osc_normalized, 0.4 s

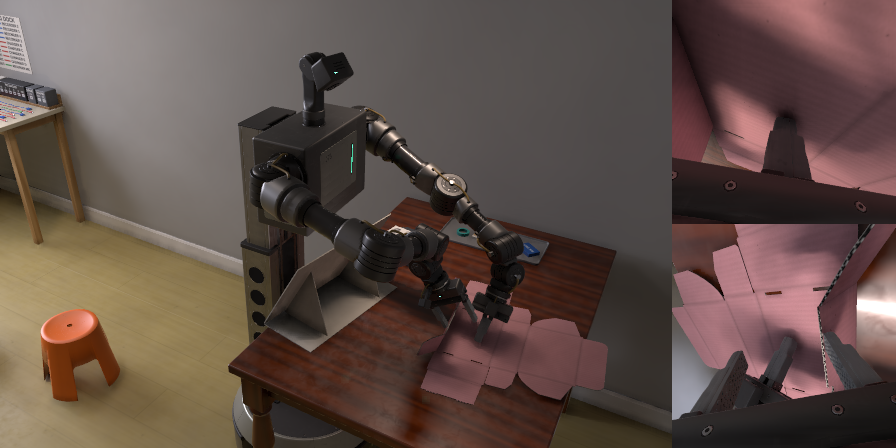R 562 -81 105, 49 15 -86, -86 -8 -51, 80. L 610 -21 18, -13 -52 -84, 98 8 -21, 0. Base. Camera 921 -1432 1184, -42 76 -50, 87 49 1

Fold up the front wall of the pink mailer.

[-0.065, -0.158, 0.103, -0.104, 0.013, 0.232, -0.45, -0.031, -0.028, 0.125, -0.060, -0.066, 0.008, 0.27, 0.000, 0.000, 0.000]
